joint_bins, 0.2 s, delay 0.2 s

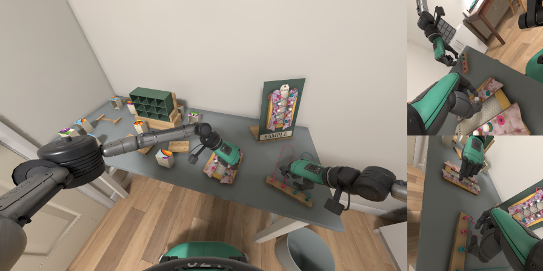R joints 74 102 -104 129 62 -22 2, 350 -327 49, 9 -7 -99, 82 57 3, 7, tips 17 31 107, 18 63 107, 6 43 74, -10 40 66, -21 39 59. L joints 69 19 -87 82 100 -52 -73, 424 -107 32, 15 -16 -97, 48 87 -7, 7, tips 15 -31 124, 15 -63 125, 7 -44 69, -10 -40 61, -21 -40 55. Torso joints 282. Base. Head 0 41. Camera 121 0 537, 69 0 -72, 0 -100 0

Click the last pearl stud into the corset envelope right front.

128 128 128 128 128 128 128 19 128 128 128 128 128 128 128 128 128 128 128 128 128 128 128 130 129 129 131 128 127 130 21 128 128 128 128 128 128 128 128 129 128 128 129 128 128 129 128 128 128 128 128 128
